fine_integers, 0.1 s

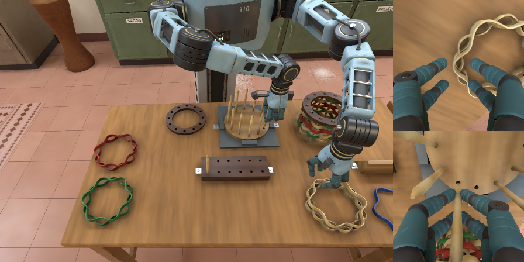R 344 106 89, 0 0 -100, -98 21 0, 2, tips 19 -10 131, 19 9 132, -19 6 130, -19 -6 130. L 612 165 77, 0 0 -100, 95 32 0, 31, tips 19 24 131, 19 -23 131, -19 -23 131, -19 23 131. Base. Camera 894 -263 742, -64 9 -76, 20 98 -5
34435,10611,8879,-19778,24387,-24,249,1866,-983,13123,1857,886,13158,-1857,586,13020,-1857,-553,12995,61174,16516,7701,-18364,-25461,61,3081,1858,2368,13123,1857,-2333,13140,-1857,-2335,13140,-1857,2343,13137,0,0,0

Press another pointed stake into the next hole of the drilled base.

34463,10513,8174,-19782,24391,-29,0,1862,10,12655,1857,-630,12403,-1857,-481,12471,-1857,491,12453,61164,16538,7703,-18360,-25456,46,3132,1858,2347,13130,1857,-2366,13147,-1857,-2365,13147,-1857,2373,13144,-7,-8,0
